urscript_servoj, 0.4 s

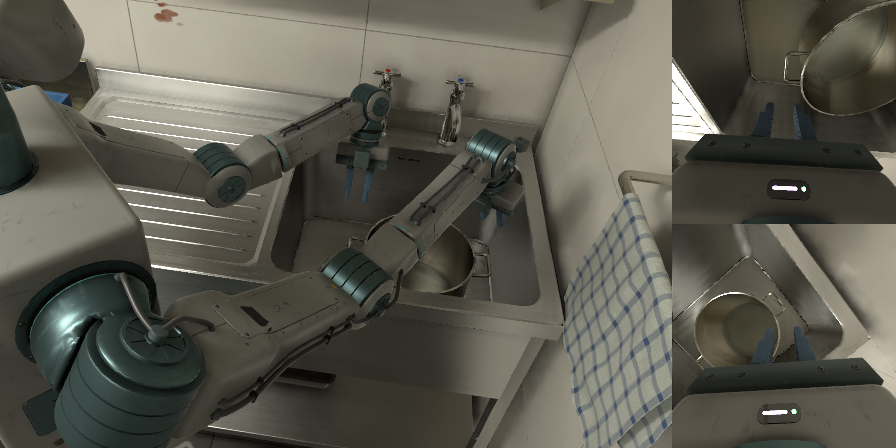R joints 58 -13 45 -11 -82 -1, 855 -89 400, 39 -1 -92, 17 -98 8, 28. L joints 53 -2 47 15 -115 52, 716 172 332, -26 -24 -93, 72 -69 -2, 28. Torso joints 835. Camera 22 -548 1197, 48 54 -69, 79 -61 7
servoj([1.0201, -0.2268, 0.7914, -0.1927, -1.4263, -0.0226]) # right
rq_move(190) # right
servoj([0.9205, -0.0267, 0.8285, 0.2588, -1.9990, 0.9076]) # left
rq_move(190) # left
set_torso([0.835])

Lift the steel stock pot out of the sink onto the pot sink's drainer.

servoj([1.0175, -0.2274, 0.7954, -0.1934, -1.4269, -0.0228]) # right
set_torso([0.795])
